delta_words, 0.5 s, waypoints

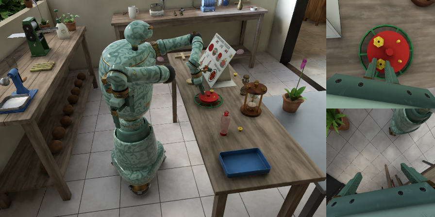R -198 603 781, 0 100 0, 41 0 91, 110. L 226 784 1261, 34 94 -6, -18 0 -98, 23. Base. Camera 845, -3 58 81, 100 5 0

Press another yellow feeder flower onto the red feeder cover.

R right 0 tipaway 0 L up 4 tipaway 0 close 23 B500500500
